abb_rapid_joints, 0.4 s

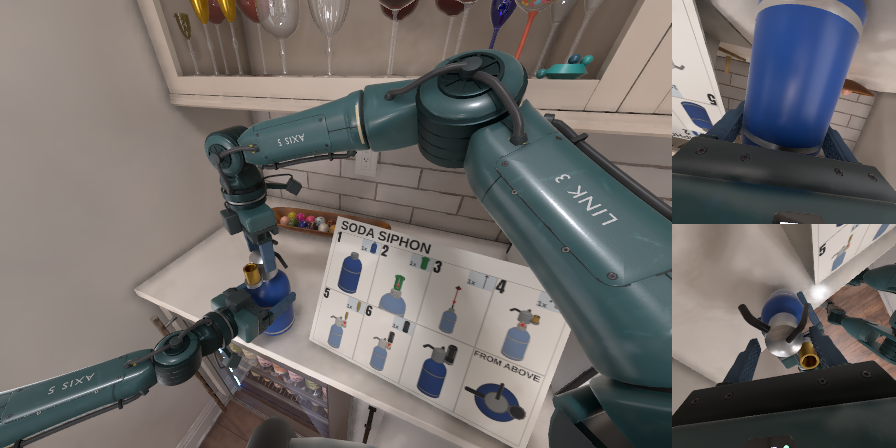R joints 118 -2 -117 71 -53 76 125, 481 47 222, -1 0 -100, -90 -44 1, 69. L joints 57 49 -92 114 -34 -24 98, 490 38 106, 69 -70 -21, 71 70 1, 90. Torso joints 495. Base. Camera 116 -21 527, 81 -19 -56, -23 -97 0
T_ROB_R: MoveAbsJ [117.9,-1.7,-117.3,71.3,-53.3,76.2,125.3], vmax, fine, tool0;
T_ROB_R: g_MoveTo 69.0;
T_ROB_L: MoveAbsJ [56.8,48.6,-91.8,114.4,-34.2,-24.3,97.9], vmax, fine, tool0;
T_ROB_L: g_MoveTo 90.3;
Set_torso [494.9];
Set_base [0.0,0.0,0.0];

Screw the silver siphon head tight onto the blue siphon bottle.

T_ROB_R: MoveAbsJ [118.3,-0.8,-111.3,68.0,-55.1,83.4,100.0], vmax, fine, tool0;
T_ROB_L: MoveAbsJ [56.9,48.6,-91.9,114.4,-34.1,-24.4,97.9], vmax, fine, tool0;
T_ROB_L: g_MoveTo 75.0;
Set_base [0.0,0.1,0.0];
